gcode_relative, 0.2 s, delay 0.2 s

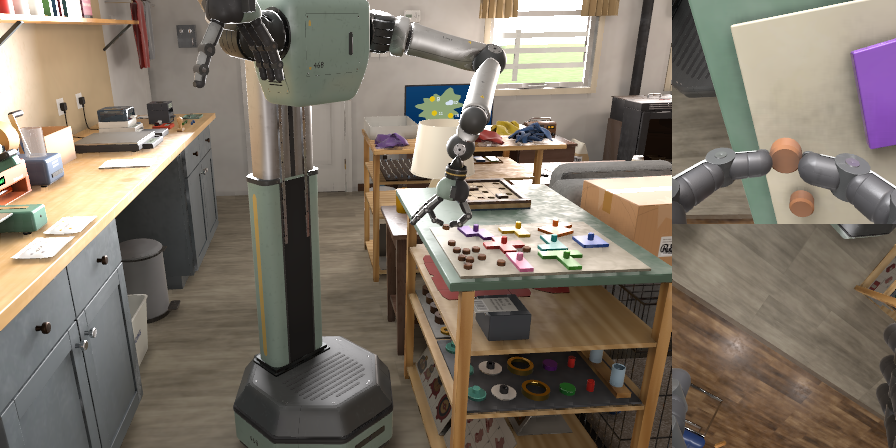R 430 -507 1294, 0 0 -100, 0 100 0, 126, tips 0 -75 145, 23 74 147, 0 74 147, -23 74 147. L 382 198 820, -10 -8 -99, 80 58 -13, 15, tips 0 18 129, 23 -94 136, 0 -15 130, -23 -94 136. Base. Camera 1276 -1068 1365, -69 64 -33, 69 73 -2

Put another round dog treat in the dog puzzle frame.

T1 G91 G1 X-0.1 Y0.3 Z0.2
T2 G91 G1 X-6.9 Y51.5 Z4.9 A-0.3 B0.3 C9.0 S0.4
